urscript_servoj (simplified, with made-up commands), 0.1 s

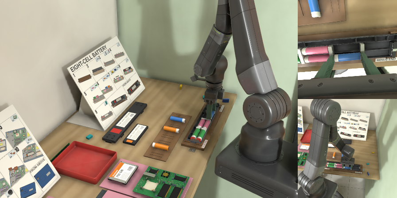R joints 14 34 121 1 24 -31, 339 -136 47, 0 0 -100, 28 -96 0, 64. Torso joints 456. Base. Camera -291 1043 842, 56 -67 -49, -77 -64 -1
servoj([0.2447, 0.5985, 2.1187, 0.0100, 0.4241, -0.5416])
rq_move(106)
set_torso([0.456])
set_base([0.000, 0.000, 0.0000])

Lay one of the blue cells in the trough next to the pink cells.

servoj([0.2429, 0.6045, 2.1214, 0.0096, 0.4143, -0.5394])
rq_move(127)
